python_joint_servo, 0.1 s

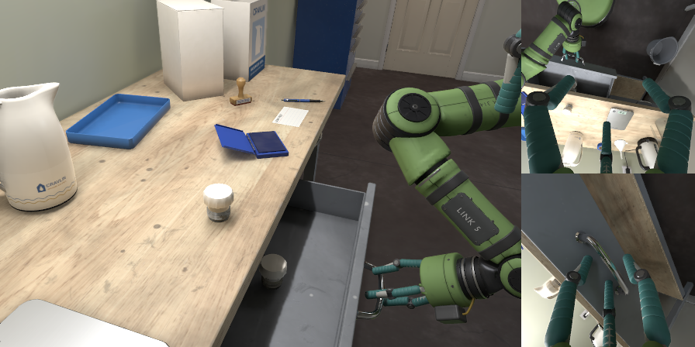R joints 85 21 -125 122 49 -112 66, 411 -206 59, 48 -63 -61, -47 41 -78, 53. L joints 142 -10 -133 38 -22 107 -143, 477 -7 482, 0 0 -100, 0 100 0, 102. Torso joints 621. Camera 820 153 594, -35 -78 -52, -92 39 4
right.servo_j([1.485, 0.360, -2.188, 2.137, 0.851, -1.962, 1.154])
right.gripper.move(0.053)
left.servo_j([2.485, -0.173, -2.326, 0.660, -0.376, 1.873, -2.494])
left.gripper.move(0.102)
torso.move(0.621)

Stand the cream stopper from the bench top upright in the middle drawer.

right.servo_j([1.659, 0.459, -2.105, 2.243, 1.061, -1.829, 1.054])
right.gripper.move(0.058)
left.servo_j([2.488, -0.170, -2.326, 0.679, -0.375, 1.860, -2.489])
torso.move(0.623)
